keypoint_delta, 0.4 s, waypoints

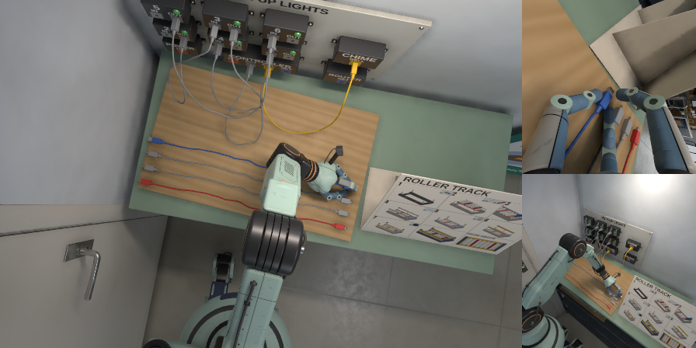R 283 1126 51, 80 55 -24, 1 -41 -91, 25, tips 0 -20 146, 18 10 147, -18 11 146. Base. Camera 2015, 2 100 8, 100 -2 0

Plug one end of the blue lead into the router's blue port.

R500501500500497493500503506t500505501i496498500m503497501 B500500500
